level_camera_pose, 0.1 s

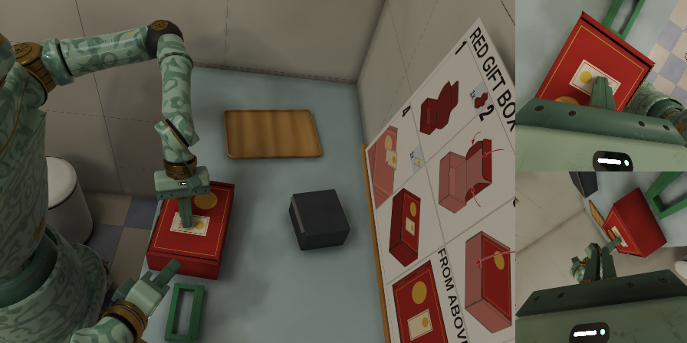R -88 749 367, 41 32 85, -39 91 -15, 6. L -79 830 523, 10 90 -42, -98 1 -22, 0. Base. Camera 919, 7 77 63, 100 -9 0
R478687342541532585461591485006 L480707381510590458402501478000 B500500500

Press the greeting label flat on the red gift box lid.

R479687341541532586461591485008 L480708381510590458402501478000
